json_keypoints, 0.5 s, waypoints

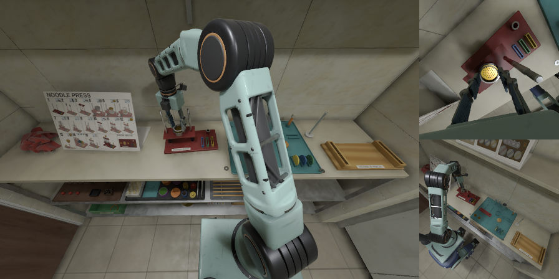R 504 304 137, 2 -2 -100, -34 -94 2, 50. Base. Camera -2 136 616, 65 1 -76, 2 -100 0
{"arm": {"points": [501.5, 306.8, 256.5, 515.4, 336.6, 136.0, 491.7, 271.2, 137.2]}, "base": [0.0, 0.0, 0.000]}

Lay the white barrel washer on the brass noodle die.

{"arm": {"points": [502.9, 305.5, 251.8, 514.0, 334.3, 131.3, 491.9, 273.2, 132.2]}, "base": [0.0, -0.1, 0.000]}
